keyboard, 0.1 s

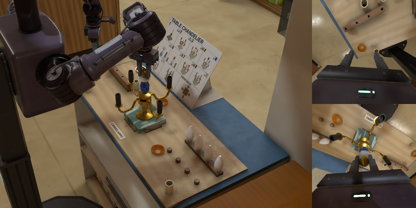R -39 960 1396, 0 100 0, -88 0 48, 27. L -274 1014 1683, 0 100 0, 1 0 -100, 63. Base. Camera 2022, 1 62 78, 100 -1 0

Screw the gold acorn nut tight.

R> w1 e12 x27
